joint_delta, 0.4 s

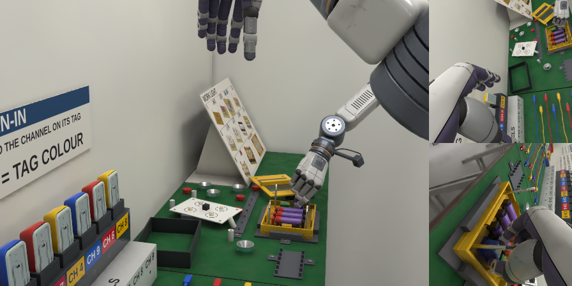R joints 1 75 -48 112 107 -18 -111, 368 -282 38, 51 4 -86, -8 100 0, 7, tips 15 31 124, 15 61 125, 7 45 65, -10 41 58, -21 41 52. L joints 76 68 -41 111 112 -91 -17, 440 270 479, 0 0 -100, -42 91 0, 96, tips 15 12 123, 21 -106 124, 4 -106 125, -13 -107 122, -28 -104 102. Torso joints 763. Base. Camera 307 1038 538, 20 -95 -25, -98 -22 2

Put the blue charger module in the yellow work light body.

R494501494506484528514493t502508498i501493498m500500500r500500501l500500500 L500500500500500500501500 B500500500
